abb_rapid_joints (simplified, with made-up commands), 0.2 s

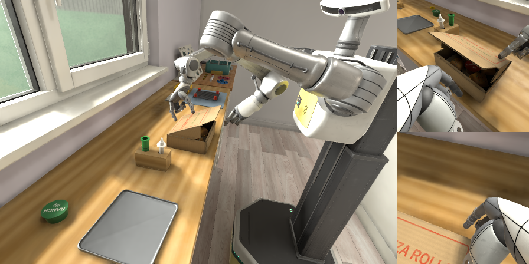R joints 91 45 -96 81 -68 53 -118, 619 -16 78, -50 42 -76, 83 -2 -56, 54, tips 11 2 134, 16 99 135, 7 47 80, -11 44 71. L joints 107 20 -92 132 -113 95 28, 391 -31 90, 34 -50 -80, -54 -80 27, 52, tips 11 -4 134, 16 -98 135, 6 -47 81, -11 -43 71. Torso joints 644. Base. Camera 400 825 468, 15 -86 -48, -98 -21 7
T_ROB_R: MoveAbsJ [90.9,45.4,-95.9,80.9,-68.5,53.0,-118.2], v10, fine, tool0;
T_ROB_R: g_MoveTo 54.1;
T_ROB_R: Set_thumb [10.7,2.3,133.9];
T_ROB_R: Set_index [16.3,98.5,135.0];
T_ROB_R: Set_middle [7.1,46.6,79.6];
T_ROB_R: Set_ring [-10.8,43.6,71.0];
T_ROB_L: MoveAbsJ [106.5,19.9,-92.1,132.4,-113.4,94.7,27.7], v10, fine, tool0;
T_ROB_L: g_MoveTo 51.9;
T_ROB_L: Set_thumb [10.9,-4.1,134.2];
T_ROB_L: Set_index [16.5,-97.6,135.2];
T_ROB_L: Set_middle [6.2,-46.8,80.6];
T_ROB_L: Set_ring [-10.8,-43.0,71.3];
Set_torso [643.7];
Set_base [0.0,0.0,0.0];

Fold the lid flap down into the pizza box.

T_ROB_R: MoveAbsJ [93.0,47.0,-98.1,86.6,-76.2,47.2,-111.7], v150, fine, tool0;
T_ROB_R: g_MoveTo 52.7;
T_ROB_R: Set_thumb [11.0,3.2,134.0];
T_ROB_R: Set_index [16.3,98.4,135.0];
T_ROB_R: Set_middle [7.1,46.6,79.7];
T_ROB_R: Set_ring [-10.8,43.7,70.9];
T_ROB_L: MoveAbsJ [107.9,23.8,-89.5,129.7,-105.9,91.3,17.6], v100, fine, tool0;
T_ROB_L: g_MoveTo 52.1;
T_ROB_L: Set_thumb [10.6,-4.1,134.1];
T_ROB_L: Set_index [16.4,-97.6,135.2];
T_ROB_L: Set_middle [6.2,-46.8,79.9];
T_ROB_L: Set_ring [-10.8,-43.3,71.1];
Set_base [0.1,0.0,0.0];
